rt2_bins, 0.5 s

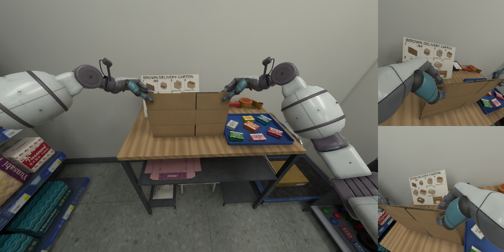R 814 -219 260, -6 76 -65, 100 5 -4, 4, tips 22 43 153, 30 67 154, 6 67 154. L 819 154 260, -8 -76 -65, -100 7 4, 3, tips 22 -43 153, 30 -67 154, 6 -67 154. Base. Camera 223 -5 536, 79 -4 -61, -6 -100 0

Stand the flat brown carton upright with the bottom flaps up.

0 128 128 128 128 128 128 241 127 116 131 128 137 131 128 131 129 128 128 128 128 128 128 242 127 139 131 128 121 130 128 123 130 128 128 128
